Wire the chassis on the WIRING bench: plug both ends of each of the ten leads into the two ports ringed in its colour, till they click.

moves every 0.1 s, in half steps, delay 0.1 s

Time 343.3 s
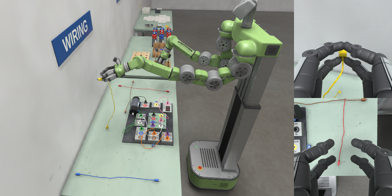C536 R529711664459591503509500600030t518477647i518523646m482523647r482477647e621680632 L433666535408537491490500599000t518507641i518496642m482490647r482510647e567660530

L611548529502516466500
L611546529500518465500t500499500i500501500m500511495r500489495
L609546528500520465500t500479490i500527483m500533480r500467480
L607550528499520463500t500466478i500544463m500548460r500452460
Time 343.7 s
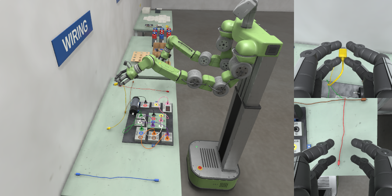C536 R530711664459591503509500600030t518477647i518523646m482523647r482477647e621680632 L456678541419558500500500600006t518512644i518490645m482489647r482510647e580668530

L605552527497516461500t500469477i500540462m500551453r500449453
L602558529497514459500t500476482i500534471m500547462r500454462
L598566528495510458500t500482488i500527480m500541471r500459471
L595572528494506456500t500489492i500520487m500534479r500466479
